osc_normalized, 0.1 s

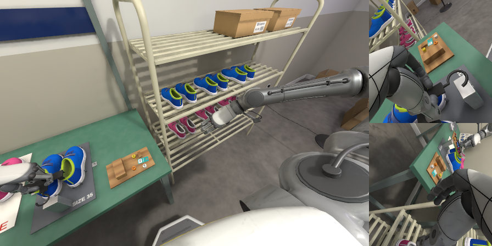R 464 -316 157, 44 8 -90, -16 99 1, 70, tips 12 8 134, 25 94 136, 6 94 136, -11 94 131. L 466 399 130, 1 -5 -100, -18 98 -5, 7, tips 17 -34 122, 18 -66 124, 7 -49 67, -11 -47 60. Base. Camera 129 -30 621, 65 -26 -72, -38 -93 0

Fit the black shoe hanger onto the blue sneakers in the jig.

[0.000, 0.000, 0.000, 0.000, 0.000, 0.000, -0.35, 0.000, 0.000, 0.000, 0.000, 0.000, 0.000, 0.000, 0.000, 0.000, 0.000, 0.000, 0.000, -0.001, -0.003, -0.013, -0.015, 0.036, 0.000, 1.00, 0.000, 0.000, 0.000, 0.000, 0.000, 0.000, 0.000, 0.000, 0.000, 0.000, 0.000, 0.000, 0.000, 0.000, 0.000]
